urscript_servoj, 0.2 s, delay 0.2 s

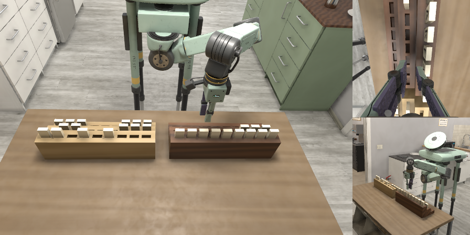R joints -81 114 65 107 59 105 55, 605 145 174, 0 1 -100, 100 0 0, 18. Torso joints 572. Base. Camera 1135 -19 742, -67 8 -74, 4 100 7
servoj([-1.4188, 1.9869, 1.1307, 1.8604, 1.0339, 1.8379, 0.9587])
rq_move(216)
set_torso([0.572])
set_base([0.000, 0.000, 0.0000])

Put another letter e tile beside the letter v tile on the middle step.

servoj([-1.2153, 2.0398, 1.1249, 1.8941, 0.9695, 1.7962, 0.7105])
